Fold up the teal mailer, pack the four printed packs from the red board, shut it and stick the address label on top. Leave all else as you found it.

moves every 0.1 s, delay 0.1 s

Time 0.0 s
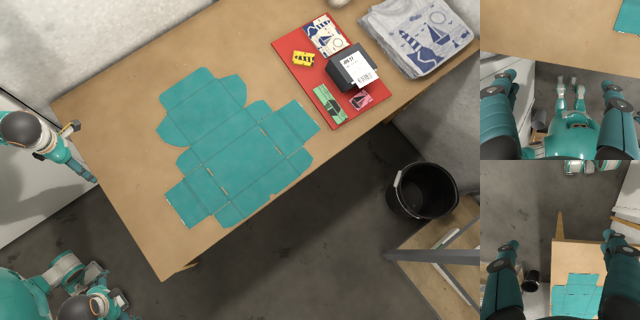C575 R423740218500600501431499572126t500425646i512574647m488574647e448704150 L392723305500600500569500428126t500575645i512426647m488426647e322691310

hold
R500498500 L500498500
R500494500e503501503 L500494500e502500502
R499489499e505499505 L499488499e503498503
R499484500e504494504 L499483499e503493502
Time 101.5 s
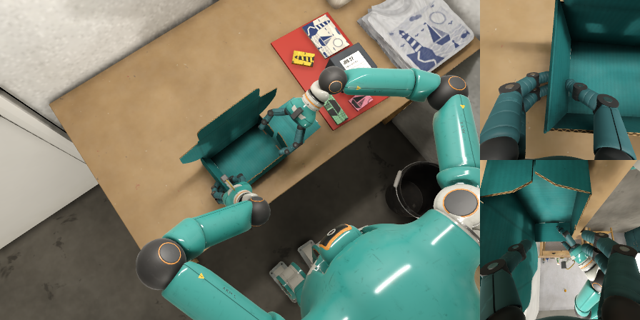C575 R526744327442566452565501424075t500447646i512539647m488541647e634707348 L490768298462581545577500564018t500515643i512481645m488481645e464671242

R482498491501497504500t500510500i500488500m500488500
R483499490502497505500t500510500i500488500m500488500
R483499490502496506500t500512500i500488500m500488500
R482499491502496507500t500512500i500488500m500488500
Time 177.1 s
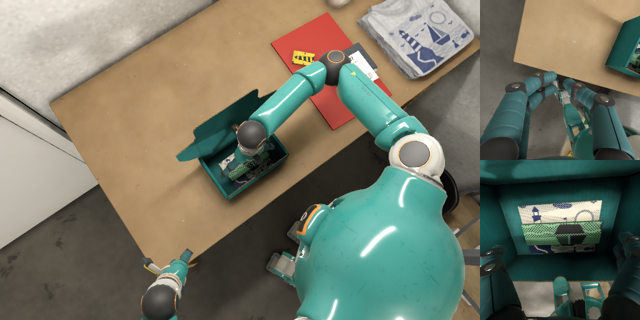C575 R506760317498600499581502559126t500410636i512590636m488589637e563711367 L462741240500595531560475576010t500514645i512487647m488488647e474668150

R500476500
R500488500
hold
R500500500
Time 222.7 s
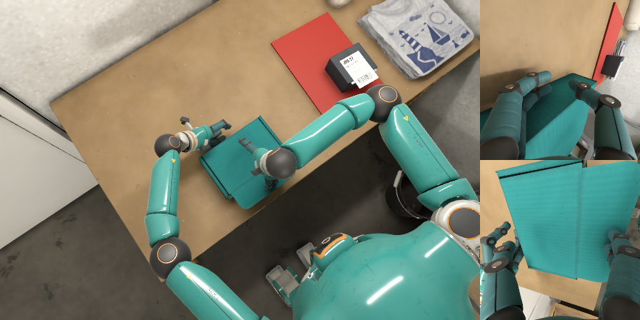C575 R513748310481595525556531423126t500420643i512579644m488578644e587698336 L488763340560568543555426540026t500522646i512479647m488479647e462704243

L500501500t500496500i500503500m500503500
R499506501 Lt500494500i500505500m500505500
R497513503i500499500 Lt500494500i500505500m500505500
R496517505 Lt500494500i500506500m500505500
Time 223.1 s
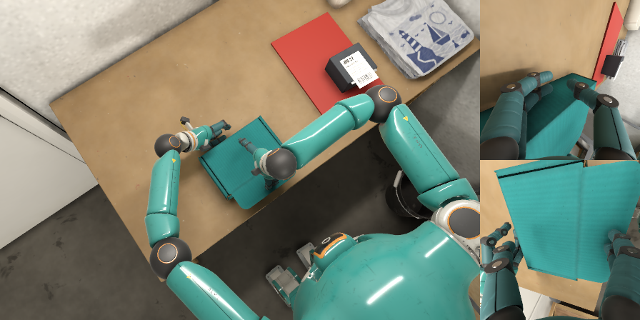C575 R513750311482595525556531423126t500420643i512580644m488578644e587698336 L488764340560568543555426540019t500518646i512482647m488482647e462704243

R495517507501500500500 Lt500495500i500506500m500505500
R494517509i500496502 Lt500497499i500502500m500502500
R492517511i500494503m500497502 Lt500488495i500508497m500509497
R492514512i500493503m500496503 Lt500499500i500502500m500502500
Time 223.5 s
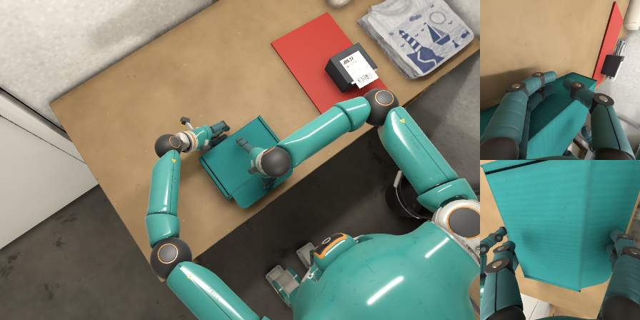C575 R511756313482595524557530423126t500420643i512582643m488581643e587702335 L488764340560568543555426540009t500513646i512487647m488487647e462704243

R492511511i500493503m500495503
R499503503502500501500
R507495491i500493503m500493503
R511487485501500500500i500494503 Lt500501500
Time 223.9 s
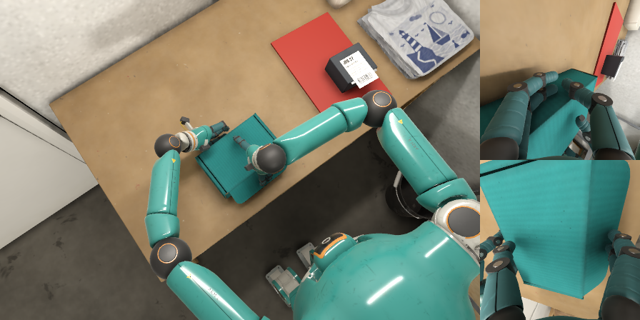C575 R510758315483596524557529423126t500420643i512578644m488579644e586703335 L488764340560568543555426540006t500512646i512489647m488489646e462704243

R512483485499500499500
R510480486498500499500
R509478487497500498500i500503499m500502499
R508478488496500497500i500504498m500503499
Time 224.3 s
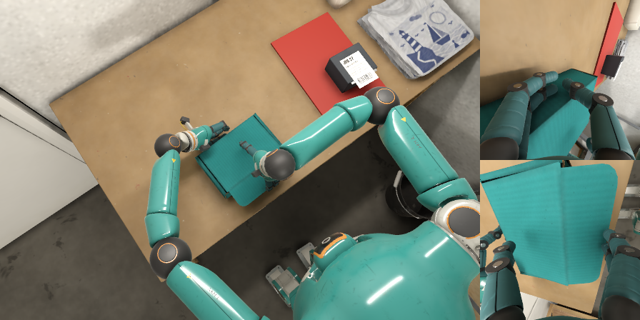C575 R515750308484596522557527423126t500421643i512573646m488575646e587700336 L488764340560568543555426540007t500512646i512489647m488489646e462704243

R508480489496500497500i500504498
R505487492497500498500m500502499
R502495497
hold
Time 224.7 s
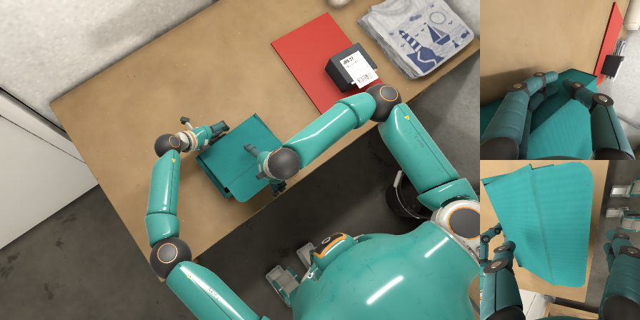C575 R518743304487598517558521422126t500421643i512577644m488578645e586697336 L488764340560568543555426540007t500512646i512489647m488489647e462704243

hold
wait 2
R495494508499498499500 L495500500500497500500
R490488515498497499500 L490499501499495501500
R490492515499498499500 L492499501
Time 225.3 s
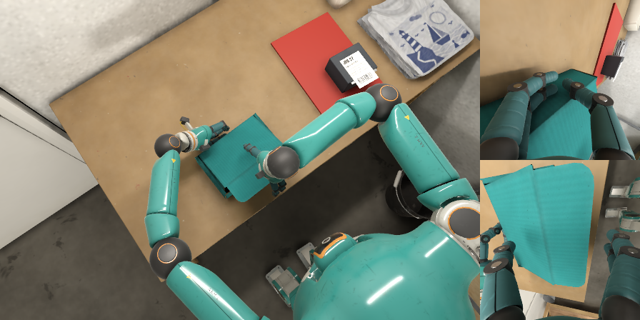C575 R517742306488598516559520422126t500421643i512578644m488578644e586696336 L487764340559568544554426541007t500512646i512489647m488489647e462704243

R492500512 L497500501500499500500
R492506510
R492509509
R493510510
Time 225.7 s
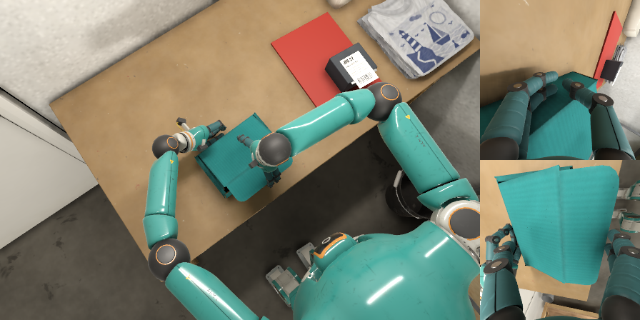C575 R513741311489598515561519423126t500421643i512579644m488579644e585695336 L485763341557568545553427543007t500512646i512489647m488489647e461703243

R492509511m500497501 L500500500
R491507512i500496502
R490505513501500501500i500494503m500493503 Lm500501500
R489504513502500502500i500492504m500491504
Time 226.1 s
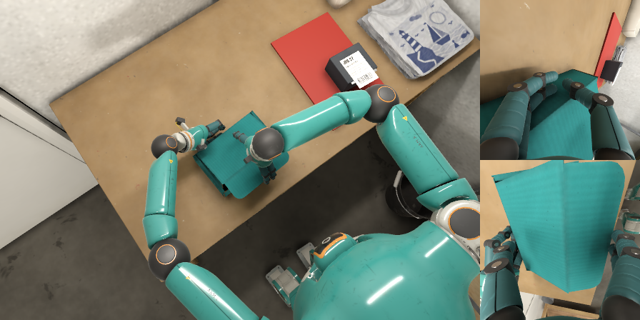C575 R510745315489598514561518423126t500420643i512583642m488584641e585696335 L484763341557568546553427542007t500512646i512489647m488488647e462703243

R489504513504500503500i500490505m500490505
R490504513504501504500i500490505m500489505
R490504513504501504500i500490505m500489505
R491504513505501504500 Lm500502500
